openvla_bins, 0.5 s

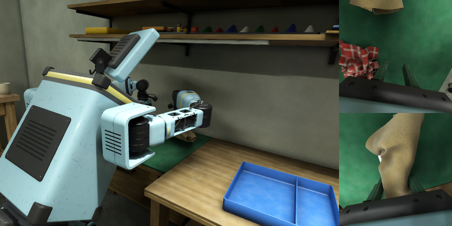R 50 106 1278, -4 96 26, 64 -18 75, 58. L -163 36 1354, -1 97 23, -57 19 -80, 41. Base. Camera 513, 5 -96 -27

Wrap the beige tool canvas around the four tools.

112 144 114 128 128 128 112 128 128 128 128 128 128 95 128 128 128
